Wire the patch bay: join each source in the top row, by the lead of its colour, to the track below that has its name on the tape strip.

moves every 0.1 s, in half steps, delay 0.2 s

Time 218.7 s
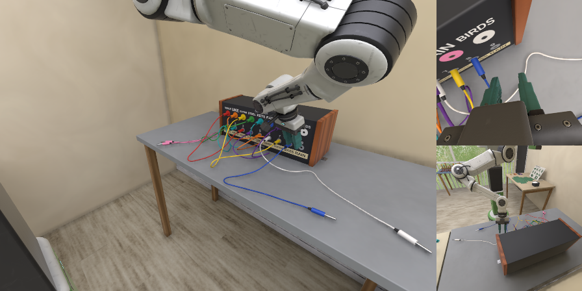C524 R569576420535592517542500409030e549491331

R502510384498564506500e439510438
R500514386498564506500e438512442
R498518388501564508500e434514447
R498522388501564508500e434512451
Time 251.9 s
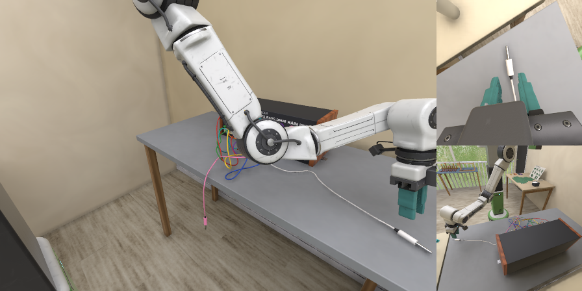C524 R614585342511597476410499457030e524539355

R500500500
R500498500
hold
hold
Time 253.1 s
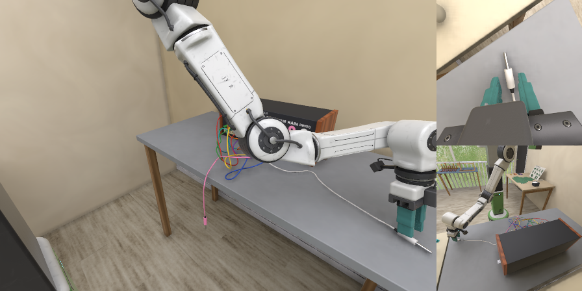C524 R615596340510597476409499459030e524539357

hold
hold
hold
hold
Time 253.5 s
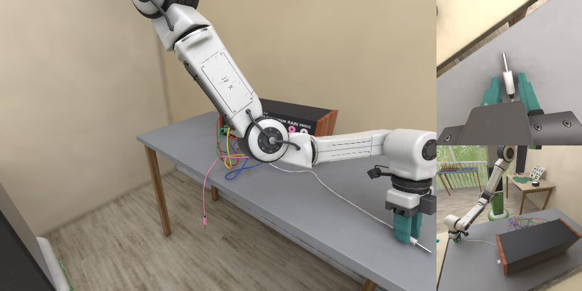C524 R615601340511596476409500459030e524539357

hold
R500500500500500500470
hold
hold
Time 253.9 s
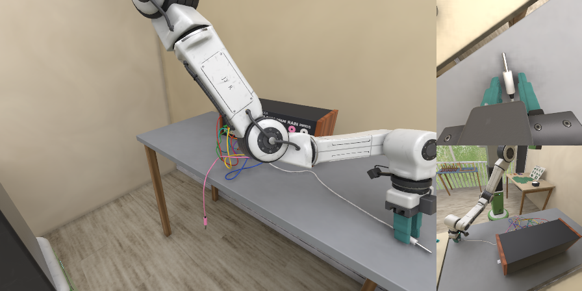C524 R614601340511596476409500459030e524539357

hold
hold
hold
hold
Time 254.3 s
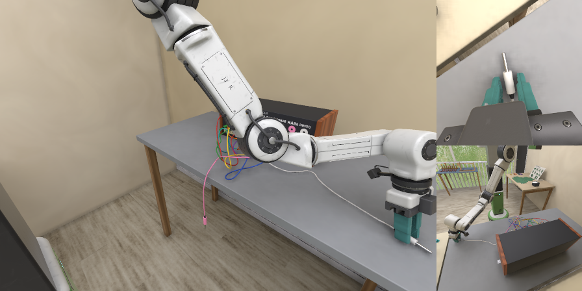C524 R615601340511596476409500459022e524539357

hold
R500496500
R500488502500498500500e497498490
R498474502500494500500
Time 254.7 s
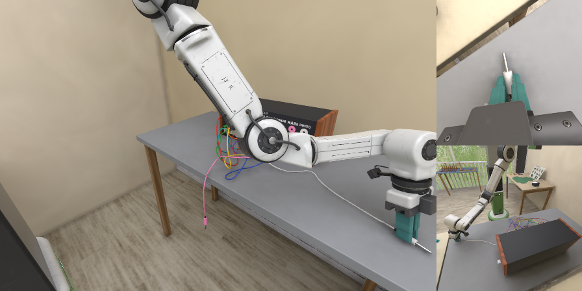C524 R615601340511596476409500459012e524539357

R494450504500486500500
R491432513500478500500
R485416521500466500500
R478408532500456502500
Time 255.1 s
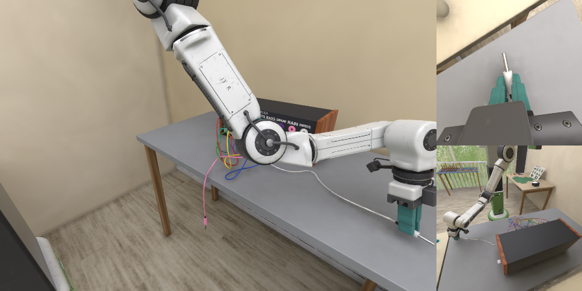C524 R614594341513596476412500453012e522539356

R469410542500452502500
R462418553500450502500e472514496
R454430561500448502500
R447438570500446502500
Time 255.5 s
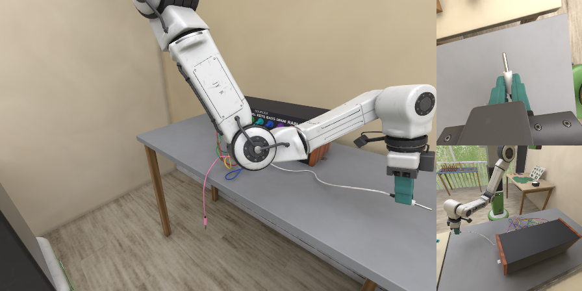C524 R610578347519596481428500431012e517542355

R441448578500446502500
R441458578500450500500
R453472566500460500500e475514516
R464482551500468502500e484508503
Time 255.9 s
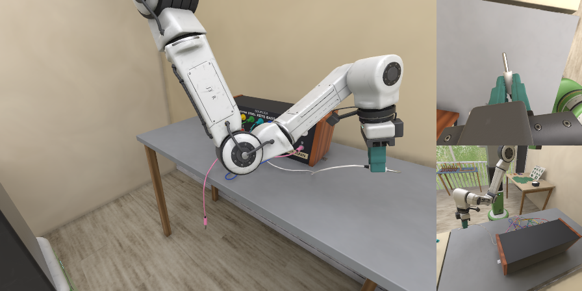C524 R597563363525596490463500407012e510546357

R471486542500474502500e490496473
R471488542500476502500e492490450
R462486553500468500500e492486440
R447486574502456502500e492486446
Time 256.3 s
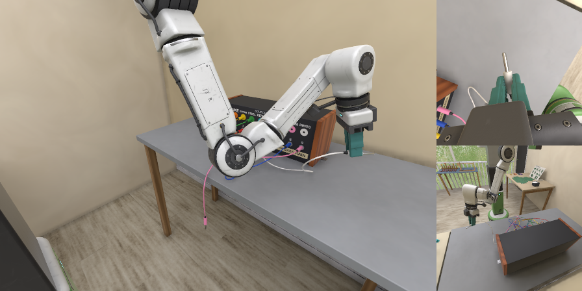C524 R591559373526596495483500402012e506548358

R438488589502450502500e493490464
R439492593500448502500e499494482
R445500598500446500500e512488477
R451508600500446500500e531470460
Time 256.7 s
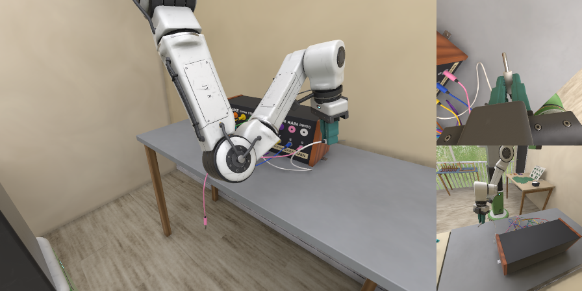C524 R579556389526596504516500401012e504545348

R463522597500448502500e552454448
R475534596502450502500e556458470
R490544585502454502500e544476497
R503548572502462500500e533490514
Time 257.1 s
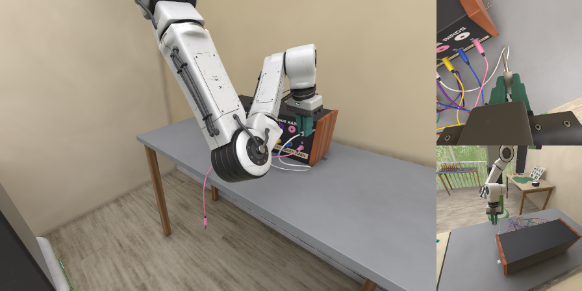C524 R570559409523597512551499414012e510540340

R512540551502474500500e523496516
R512528531502484500500
R509514513
R504506504500498498500
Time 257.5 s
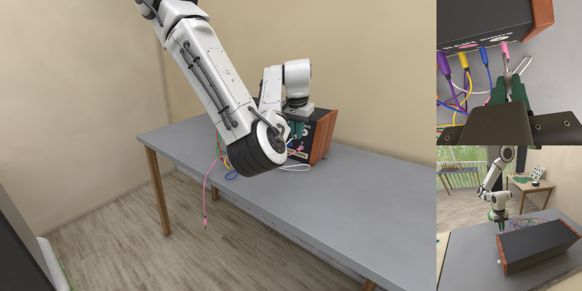C524 R570568423518597518571500429012e518537341

hold
hold
hold
hold
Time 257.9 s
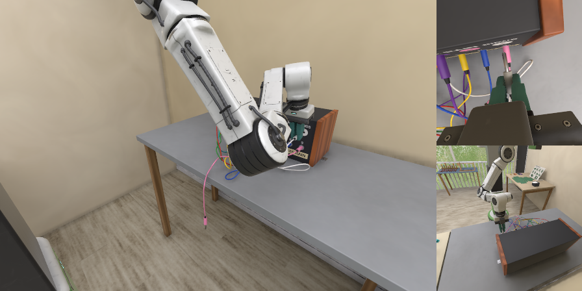C524 R571569424519596519572500431012e519536342

R506498506
R511498511
R513500513
R513500513
R511500511
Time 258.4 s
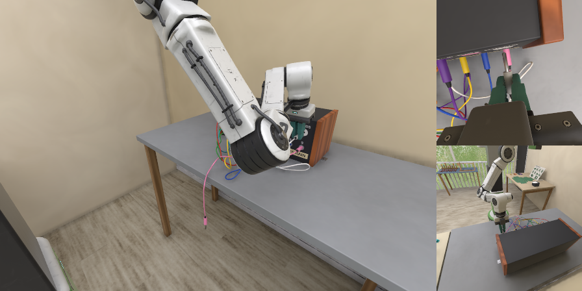C524 R572569425518597519572500431012e520536343

R511498511
R513498513
R515500517
R520500521
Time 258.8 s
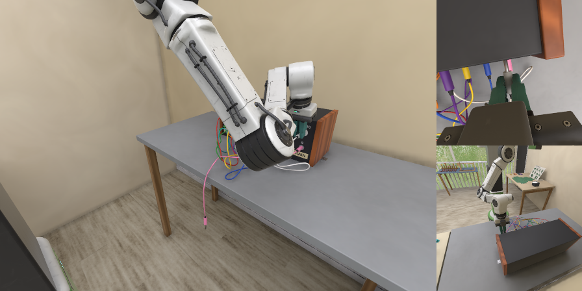C524 R575569427518597519572500431012e523536345

R522500522
R522500522
R522498522
R519498519504500498500
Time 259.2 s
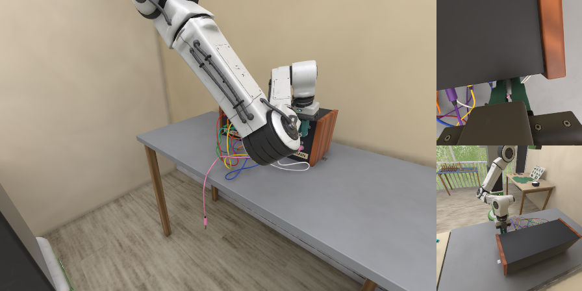C524 R578569431518597518572500431012e526534349

R515498517
R504498506
R498498498
hold
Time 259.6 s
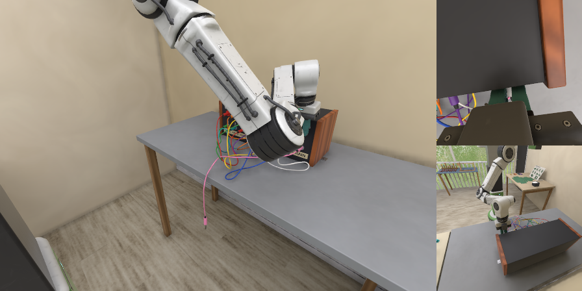C524 R579569432516597517572500431013e529533351

R498498498
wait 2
R498498498500500500524
hold
R498498498
hold
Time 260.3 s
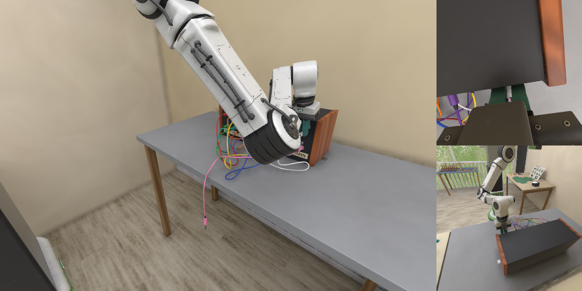C524 R579569432518596519572500431012e527534350

hold
hold
hold
hold
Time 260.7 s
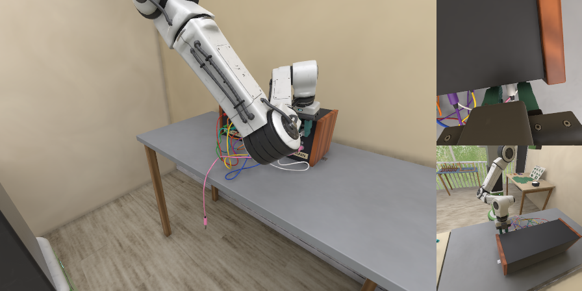C524 R579569432518597519572500431032e527534350

Re494508506
Re474526526
Re459542545
Re454544553
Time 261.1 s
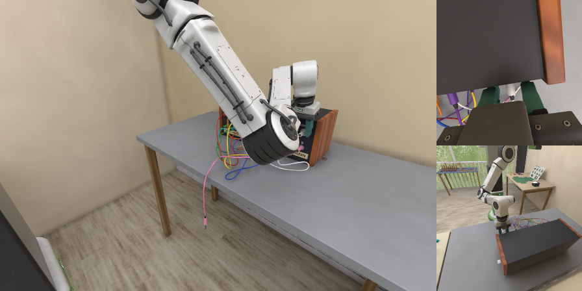C524 R579569432518596519572500431036e526535350

Re458538553
Re460532553
R500500500e464528551
Re467522548
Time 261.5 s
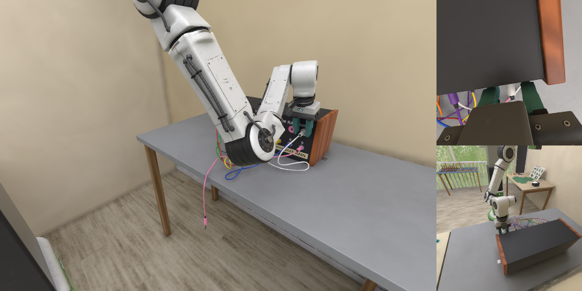C524 R579569432518597519572500431036e518543360

Re469518546
Re473516544
Re477512540
Re479510536
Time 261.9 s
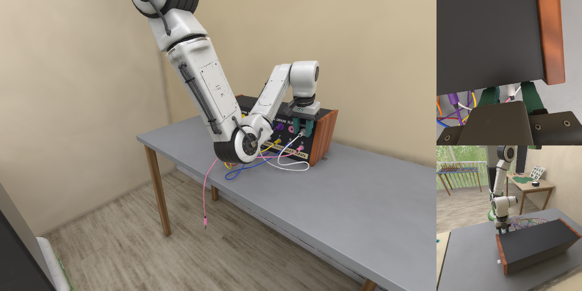C524 R579569432518597519572500431036e510548370

Re482506533
Re484506529
Re486504527
Re486504527
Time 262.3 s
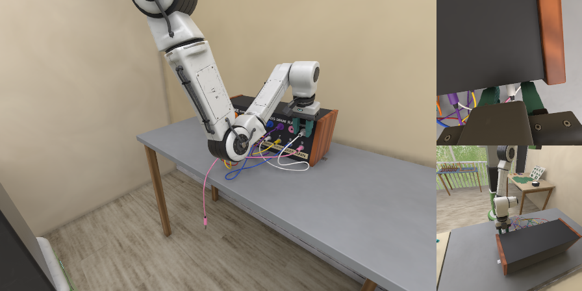C524 R579569432518597519572500431036e506550378

Re488502525
Re488502523
Re490502523
Re489502521
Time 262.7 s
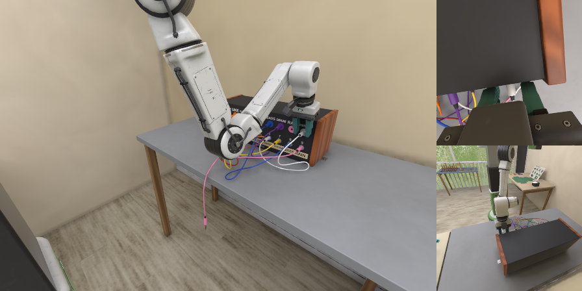C524 R579569432518597519572500431036e503551383

Re491502521
Re491500521
Re491500519
Re491500519
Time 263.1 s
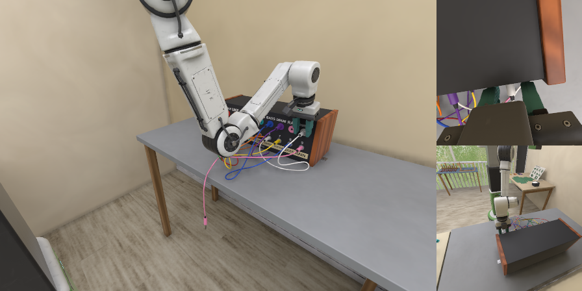C524 R579569432518597519572500431036e501552388

Re491500521
hold
Re493498519
Re492498525
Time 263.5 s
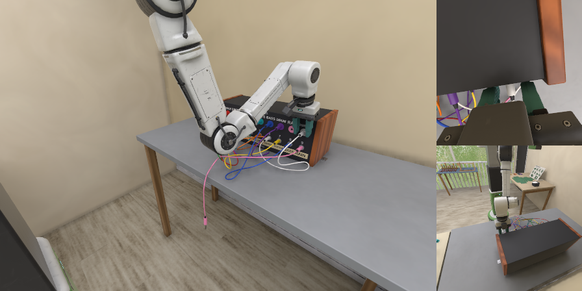C524 R579569432518597519572500431036e499552392

Re490498525
Re492498523
Re492496523
Re492496525
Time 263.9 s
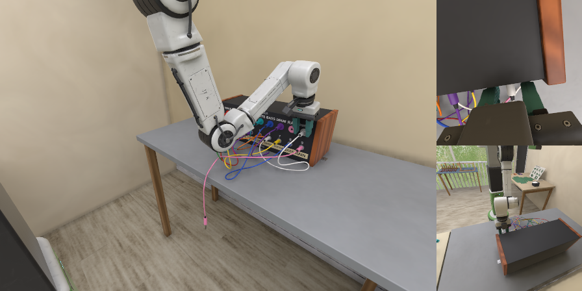C524 R579569432518597519572500431036e498551396

R498496498
R490488495498498500500
R485484491498496502500
R485488493498496502500
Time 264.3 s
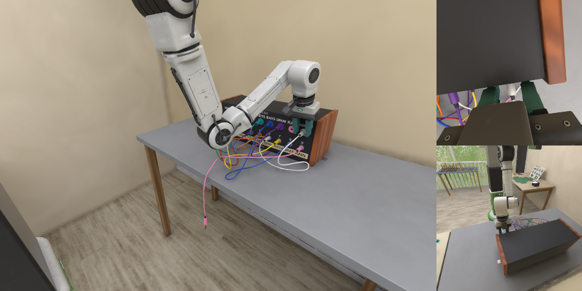C524 R579569432518597519572500431036e496551401

R488492495498496502500
R488494495498494502500
R504482494498496498500e498492530
R513472491498498494500e493480569
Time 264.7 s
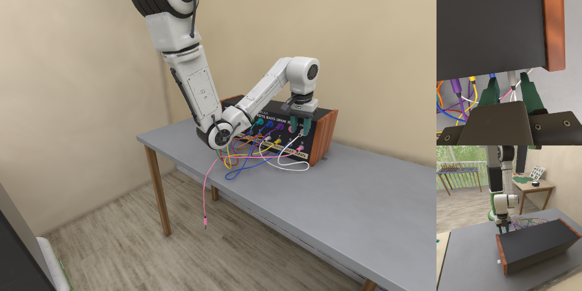C524 R576566430516597518574500433036e495551400

R500482496498496498500e479472592
R472508498496494506500e463470593
R466514496497494508500e465474573
R476504496496494506500e480478552
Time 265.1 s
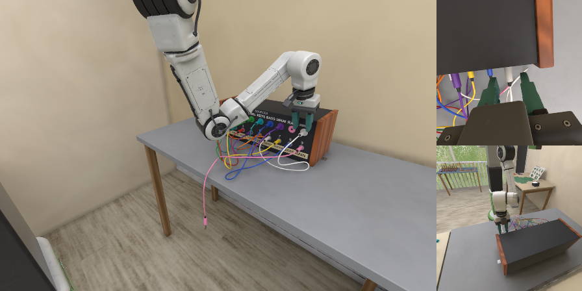C524 R576563429517597517576498435036e494548411

R485496493e489480541
R477494492494492504500e484472553
R446490478487476509500e470450582
R413488466479462514500e452440592
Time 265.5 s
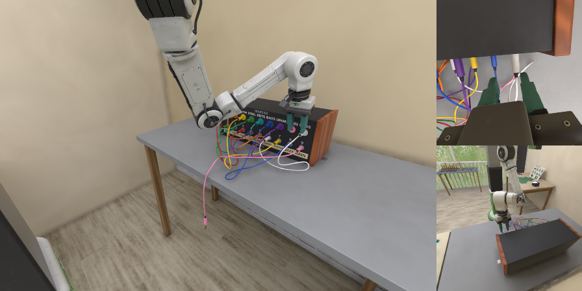C524 R571564428513598516578500438036e488543424

R395496459475454516500e437456565
R391502456471450514500e424480528
R392508454469450512500e410492506
R395512455469450510500e396492498
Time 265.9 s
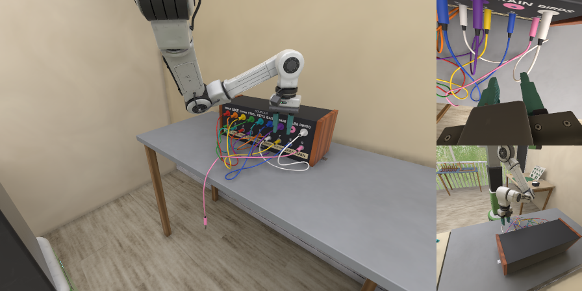C524 R556563422503600506591500458036e479533439

R399516457468450506500e381486493
R399518459468450502500e368480481
R403520461468452500500e360490452
R409520464470454498500e362496420
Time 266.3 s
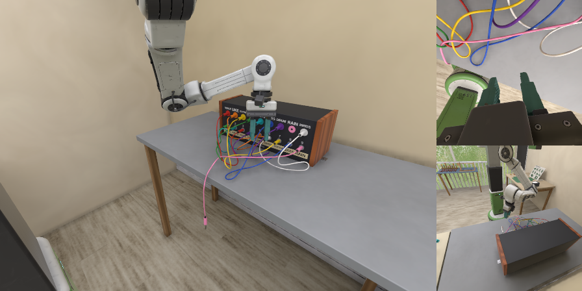C524 R531566412498598482600501497036e457531439

R415522468472456496500e365492402
R418524470473456494500e370478391
R418530474473456492500
R418532474473454488500
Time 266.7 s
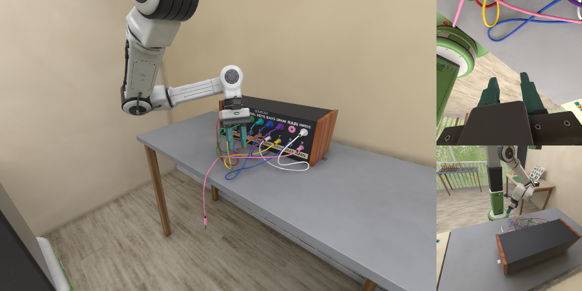C524 R514570406508593465597502526036e428529425

R416538478473454486500
R414542482475452484500
R415548490477452482500
R417554494478452479500e476472355
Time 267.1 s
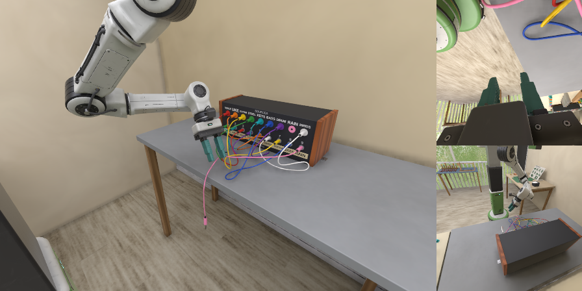C524 R495578400532582453581503559036e403520397

R424560501480452477500
R430566507482450475500
R437572517486450473500
R446578524488452473500
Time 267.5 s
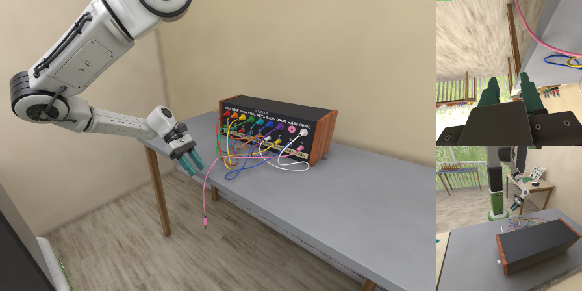C524 R478590399560568457555503583036e397514368

R454584529490454473500
R464588533494454472500
R474588532496456474500
R484582529498462478500
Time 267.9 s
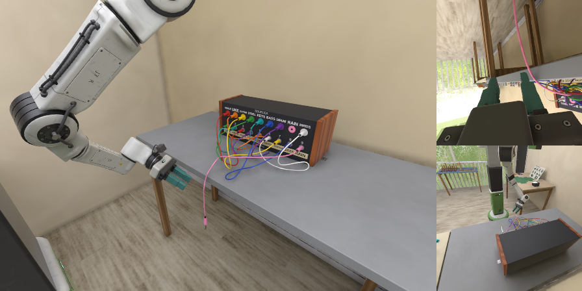C524 R467607404584549478524503597036e407522355

R492566523499474484500
R497544514499484492500
R501526508
R500510504500498500500
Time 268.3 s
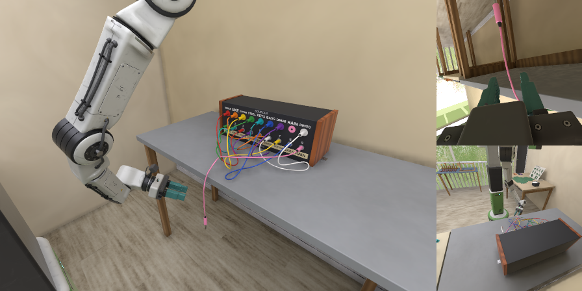C524 R464621409593536498501502600036e421536359

R502502500
hold
hold
R500500500
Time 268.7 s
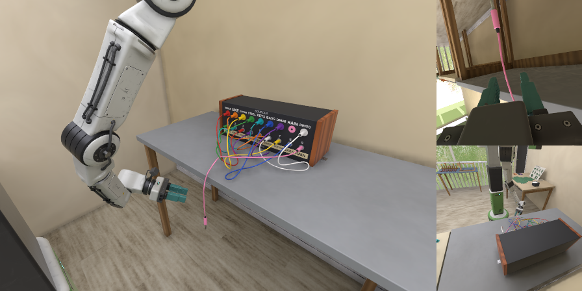C524 R464624410594535501498502600036e423539361

R500508500e498508500
R500522500e498524500
R500538500e500538500
R500550500e504548506
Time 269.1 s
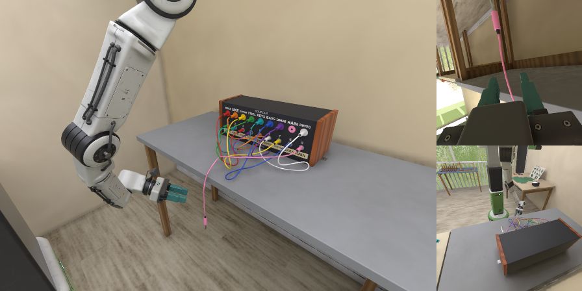C524 R464626410594535501498502600036e423539361

R500552500e505548508
R500548500e502546506
R498542500e500542500
R500540500e500542498
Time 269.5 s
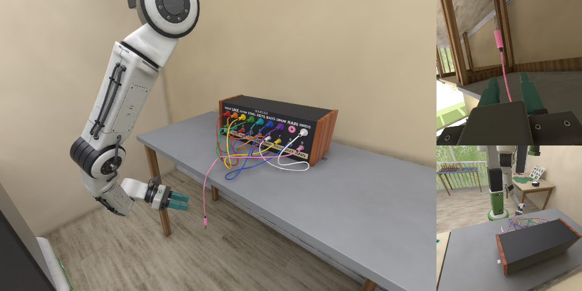C524 R464636410594535501498502600036e424548362

R500542500e500542498
R500542500e498542498
R500536500e496540494
R500524500e493530488
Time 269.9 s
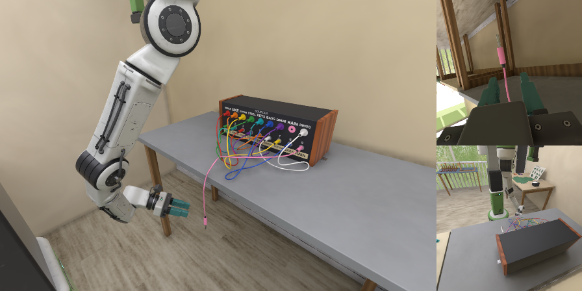C524 R464645410594535501498502600036e424557362

hold
hold
hold
hold
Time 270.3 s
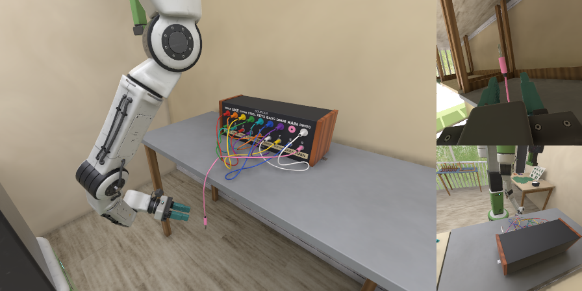C524 R464649410594535501498502600036e423564360

hold
R510504497
R520508495
R537514489498500502500
R549518486498500504500
